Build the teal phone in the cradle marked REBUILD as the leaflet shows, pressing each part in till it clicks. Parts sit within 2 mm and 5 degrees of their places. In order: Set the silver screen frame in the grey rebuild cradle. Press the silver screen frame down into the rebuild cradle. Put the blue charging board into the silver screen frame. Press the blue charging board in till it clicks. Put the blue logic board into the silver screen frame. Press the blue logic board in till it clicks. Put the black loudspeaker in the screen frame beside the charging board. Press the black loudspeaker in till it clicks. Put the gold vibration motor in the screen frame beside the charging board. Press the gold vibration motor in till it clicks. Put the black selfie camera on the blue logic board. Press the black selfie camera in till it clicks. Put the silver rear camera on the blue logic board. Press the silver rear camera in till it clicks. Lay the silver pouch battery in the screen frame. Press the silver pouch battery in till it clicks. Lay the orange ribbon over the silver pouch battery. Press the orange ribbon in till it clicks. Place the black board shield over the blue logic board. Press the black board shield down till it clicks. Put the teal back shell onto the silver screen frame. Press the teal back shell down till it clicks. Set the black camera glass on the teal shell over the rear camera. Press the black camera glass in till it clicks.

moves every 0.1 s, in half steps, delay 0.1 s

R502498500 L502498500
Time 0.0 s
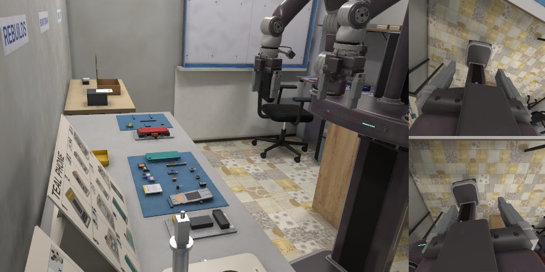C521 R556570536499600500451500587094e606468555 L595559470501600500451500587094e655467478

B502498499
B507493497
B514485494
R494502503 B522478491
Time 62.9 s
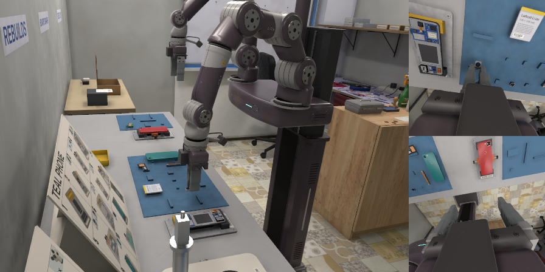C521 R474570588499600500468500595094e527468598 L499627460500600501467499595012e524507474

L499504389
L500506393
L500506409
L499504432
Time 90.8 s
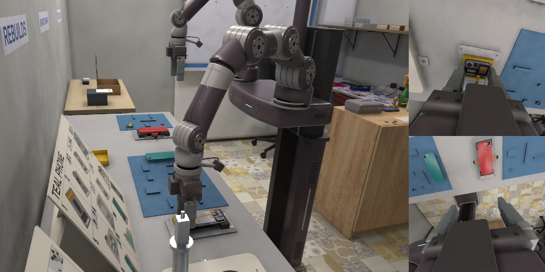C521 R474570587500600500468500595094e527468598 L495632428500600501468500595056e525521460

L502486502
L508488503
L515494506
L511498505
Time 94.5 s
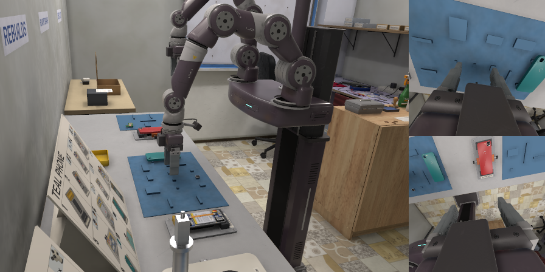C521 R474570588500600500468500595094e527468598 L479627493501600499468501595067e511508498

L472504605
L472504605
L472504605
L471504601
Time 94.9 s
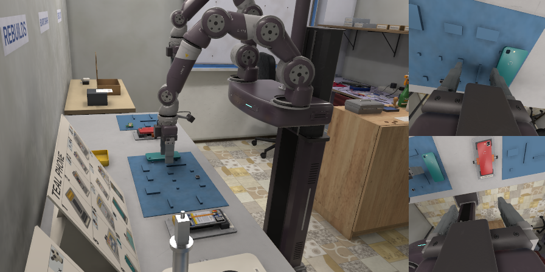C521 R474570588500600500468500595094e527468598 L473628515501600499468501595067e508510513

L475504586
L483504565
L491500536
hold
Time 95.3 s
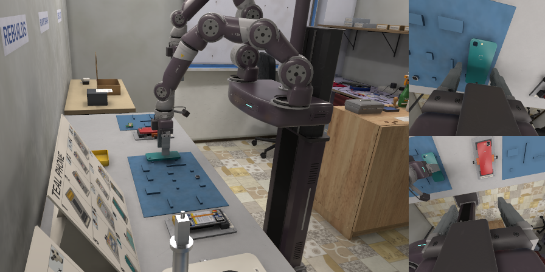C521 R473570588500600500468500595094e527468598 L468629532501600499468501595067e507514524

hold
hold
hold
hold
hold
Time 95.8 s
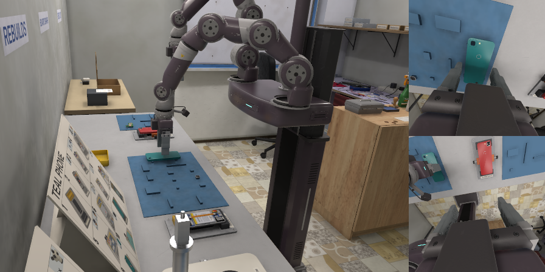C521 R473570588500600500468500595094e527468598 L468629532500600500468500595067e507515525

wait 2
L502518498
L502534500
L502530500
L502516500
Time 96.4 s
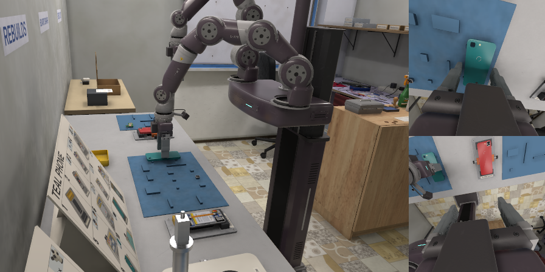C521 R474570588499600500468500595094e527468598 L468632532500600500468500595067e506518525

hold
hold
L502498500500500500489
hold
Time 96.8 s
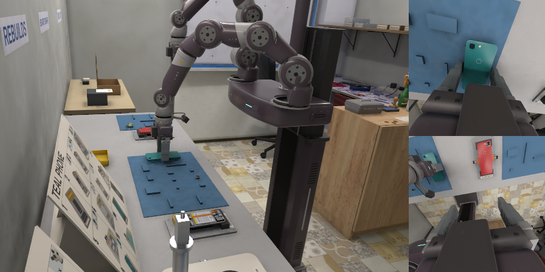C521 R474570588500600500468500595094e527468598 L468636532500600500468500595067e505520525

hold
L502498498500500500496
L504496497
L504486499
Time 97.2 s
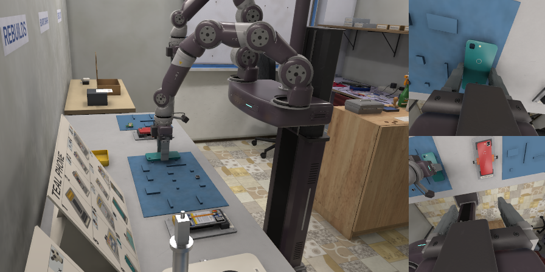C521 R473570588500600500468500595094e527468598 L468635532501600500468501595059e505520525

L503476495
L511470474
L521472449
L530478423
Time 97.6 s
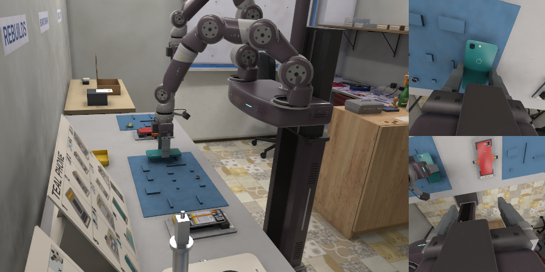C521 R473570588500600500468500595094e527468598 L469631530500600500468500595059e506516524

L535484404
L539490398
L539492398
L539494398
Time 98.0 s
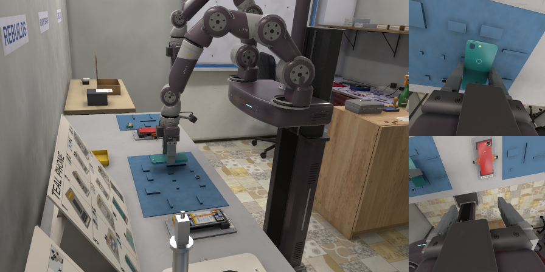C521 R473570588500600500468500595094e527468598 L477628508500600501468499595059e509509511

L540496398
L539498398
L540498398
L539498398
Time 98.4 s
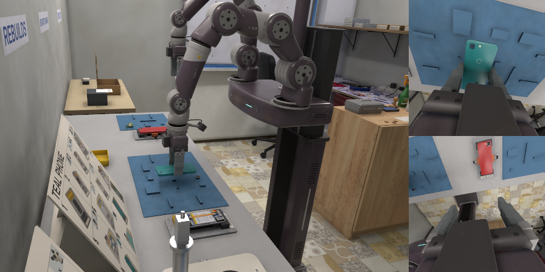C521 R474570588500600500468500595094e527468598 L484627489500600501468499595059e513507496

L539500398
L539500398
L539500398
L539502398
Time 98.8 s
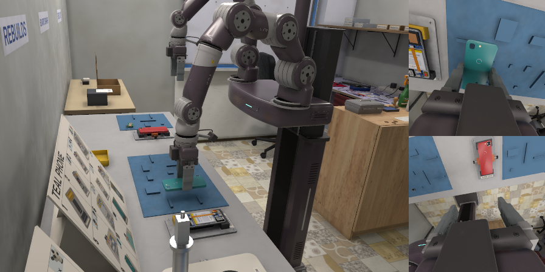C521 R474570588500600500468500595094e527468598 L493627464500600501468499595059e519507481

L540504398
L539504398
L537504400
L533504417
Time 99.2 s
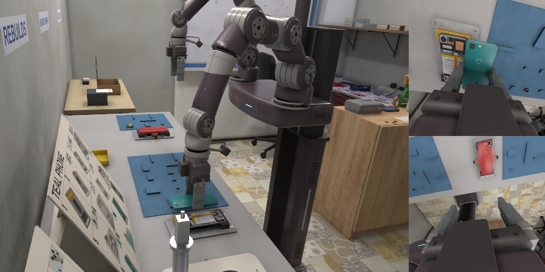C521 R474570588499600500468500595094e527468598 L501628442500600501468499595059e526510467

L524502438
L513500466
hold
hold
